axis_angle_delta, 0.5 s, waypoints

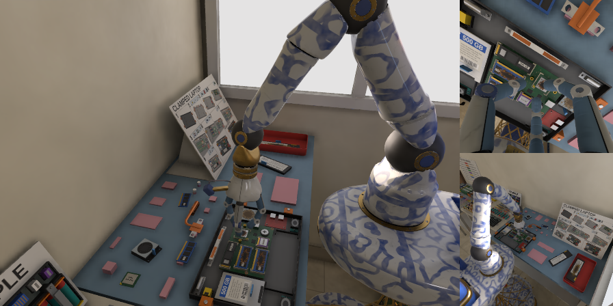R 423 89 855, 0 14 -99, 0 -99 -14, 33, tips 0 -28 145, 20 11 144, -19 11 145. Base. Camera 303 649 1401, 23 -84 -50, -97 -26 0

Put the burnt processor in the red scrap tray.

position: 0.0 0.0 -0.7; rotation: -0.15 0.85 0.50 0.4; gripper: 4.5; thumb: 0.0 -0.2 0.2; index: 0.7 0.4 0.2; middle: -0.7 0.4 0.2
base: 0.0 0.0 0.0
